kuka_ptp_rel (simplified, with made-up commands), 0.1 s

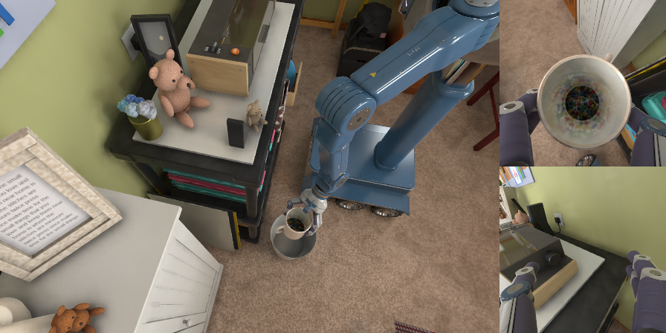R joints 144 36 102 80 -40 -48, 670 -238 1119, 68 66 -32, 68 -73 -7, 126, tips 0 -75 146, 12 74 147, -12 74 147. L joints 80 44 94 5 46 106, 328 572 640, 28 50 -82, 88 -48 1, 82, tips 0 51 146, 12 -48 146, -12 -48 146. Torso joints 759. Camera 416 863 1628, 12 -42 -90, -97 -24 -2

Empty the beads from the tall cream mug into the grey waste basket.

L: GRIP(67.2)
